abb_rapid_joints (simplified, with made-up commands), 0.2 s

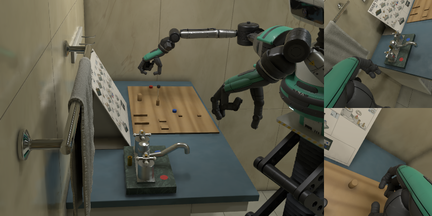R joints 97 115 -93 89 85 -49 9, 334 -713 124, -1 0 -100, 84 -55 -1, 17, tips 17 25 106, 17 69 108, 6 44 75, -10 40 66, -21 39 60. L joints 85 46 -41 93 92 -93 -16, 531 174 320, 0 0 -100, -49 87 0, 69, tips 15 -4 125, 24 -89 126, 6 -89 126, -10 -40 66, -21 -39 60. Torso joints 211. Base. Camera 1053 780 669, -43 -81 -39, -89 45 5
T_ROB_R: MoveAbsJ [97.4,114.9,-93.2,88.8,85.2,-49.0,9.2], v10, fine, tool0;
T_ROB_R: g_MoveTo 16.7;
T_ROB_R: Set_thumb [17.4,24.7,106.2];
T_ROB_R: Set_index [17.0,69.2,108.0];
T_ROB_R: Set_middle [6.5,43.7,74.7];
T_ROB_R: Set_ring [-9.8,40.3,66.0];
T_ROB_R: Set_little [-21.4,38.8,59.8];
T_ROB_L: MoveAbsJ [85.1,45.5,-40.8,93.2,92.1,-93.4,-16.1], v10, fine, tool0;
T_ROB_L: g_MoveTo 69.4;
T_ROB_L: Set_thumb [14.8,-4.5,124.5];
T_ROB_L: Set_index [24.0,-88.9,125.9];
T_ROB_L: Set_middle [6.5,-88.8,125.7];
T_ROB_L: Set_ring [-9.7,-40.3,65.9];
T_ROB_L: Set_little [-21.1,-39.3,59.5];
Set_torso [211.3];
Set_base [0.0,0.0,0.0];

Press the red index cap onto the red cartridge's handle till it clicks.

T_ROB_R: MoveAbsJ [98.1,113.8,-93.9,79.6,88.4,-48.5,4.4], v300, fine, tool0;
T_ROB_R: g_MoveTo 16.9;
T_ROB_R: Set_thumb [17.5,24.7,106.2];
T_ROB_R: Set_middle [6.5,43.7,74.8];
T_ROB_R: Set_ring [-9.8,40.5,65.6];
T_ROB_R: Set_little [-21.0,38.9,59.5];
T_ROB_L: MoveAbsJ [85.1,45.5,-40.9,93.2,92.1,-93.5,-16.1], v10, fine, tool0;
T_ROB_L: g_MoveTo 69.3;
T_ROB_L: Set_thumb [14.9,-4.6,124.5];
T_ROB_L: Set_index [24.0,-89.1,125.9];
T_ROB_L: Set_middle [6.5,-89.0,125.7];
T_ROB_L: Set_ring [-9.8,-40.3,65.7];
T_ROB_L: Set_little [-20.9,-39.3,59.5];
